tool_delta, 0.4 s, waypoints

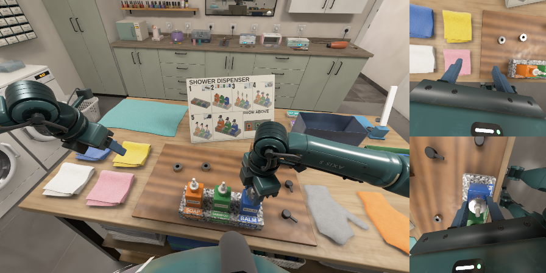R 136 444 255, 1 100 0, 19 0 -98, 41. L -267 342 336, 13 91 39, 95 0 -31, 68. Base. Camera 580, 0 66 75, 100 0 0

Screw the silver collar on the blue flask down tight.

R500500500500500429505
